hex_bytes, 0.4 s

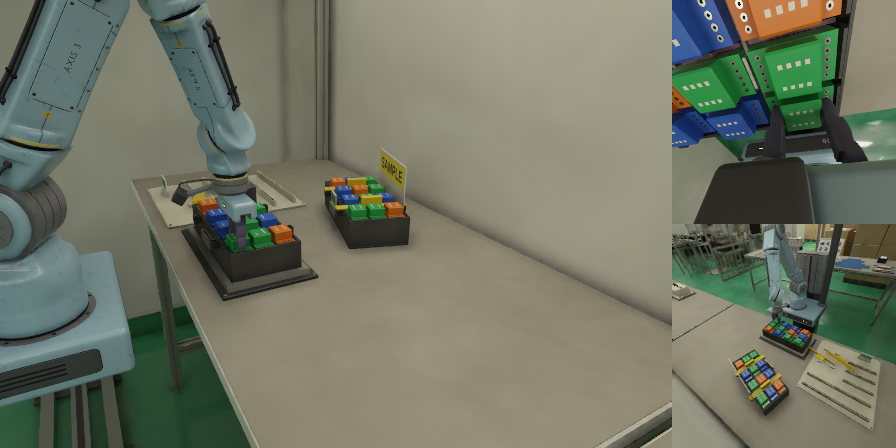R -190 359 830, 1 100 0, 48 0 -88, 35. Base. Camera 441, 0 38 93, 100 -1 0

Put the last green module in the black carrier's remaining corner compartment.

7F48038038008008004DA800800800
